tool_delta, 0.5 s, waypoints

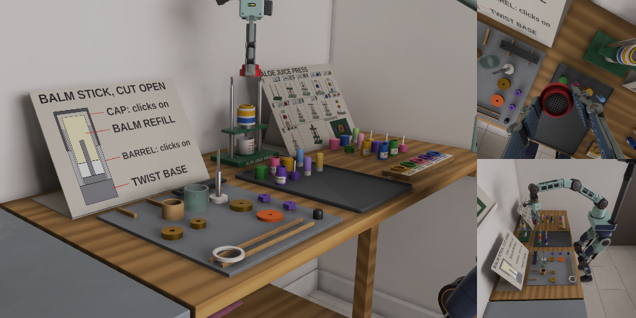R 32 130 1408, -1 100 0, 3 0 100, 54. Base. Camera 441, 0 26 97, 100 -1 0

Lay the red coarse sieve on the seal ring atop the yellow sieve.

R500500499500500500494 B501468501
